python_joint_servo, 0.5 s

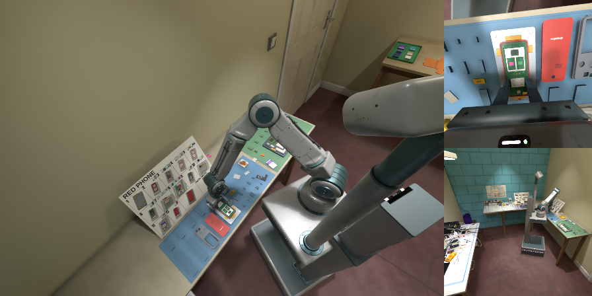R joints -32 44 36 117 -45 34 77, 273 391 35, -1 0 -100, -39 92 0, 35. Torso joints 530. Base. Camera -122 480 985, 58 -21 -79, -43 -90 -8
arm.servo_j([-0.563, 0.760, 0.628, 2.044, -0.794, 0.596, 1.343])
arm.gripper.move(0.035)
torso.move(0.530)
base.move(0.000, 0.000, 0.000)

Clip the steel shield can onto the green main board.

arm.servo_j([-0.562, 0.758, 0.629, 2.044, -0.792, 0.597, 1.341])
arm.gripper.move(0.013)
